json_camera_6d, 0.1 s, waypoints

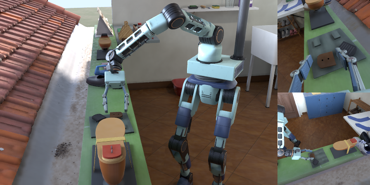R -102 68 1273, 7 85 -52, -100 5 -6, 75. Base. Camera 609, -2 -92 -39
{"arm": {"position": [-0.102, 0.068, 1.273], "rotation": [0.027, -0.519, -0.854, -0.997, 0.045, -0.059], "gripper": 0.075}, "base": [0.000, 0.000, 0.000]}

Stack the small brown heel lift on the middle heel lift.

{"arm": {"position": [-0.102, 0.079, 1.277], "rotation": [0.027, -0.518, -0.855, -0.997, 0.043, -0.057], "gripper": 0.068}, "base": [-0.001, 0.000, 0.000]}
